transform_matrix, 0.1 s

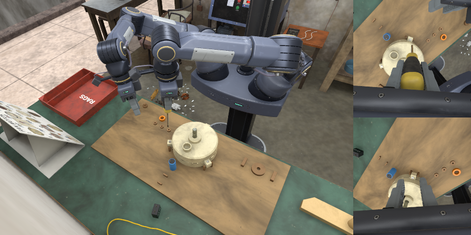R 556 -196 1097, 5 24 -97, -68 -70 -21, 27. L 525 -72 1170, -5 -13 -99, -73 -68 13, 29. Base. Camera 917 270 1673, -52 -41 -75, -56 83 -7
right matrix: 0.729 -0.682 0.053 0.556 -0.672 -0.700 0.241 -0.196 -0.128 -0.211 -0.969 1.097; gripper: 0.027
left matrix: 0.686 -0.725 -0.055 0.525 -0.725 -0.677 -0.129 -0.072 0.056 0.128 -0.990 1.170; gripper: 0.029
base: 0.000 0.000 0.000

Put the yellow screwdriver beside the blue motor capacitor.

right matrix: 0.570 -0.822 -0.009 0.552 -0.761 -0.532 0.371 -0.162 -0.309 -0.205 -0.929 1.117
left matrix: 0.867 -0.489 -0.097 0.531 -0.488 -0.795 -0.361 -0.041 0.100 0.360 -0.928 1.174; gripper: 0.000
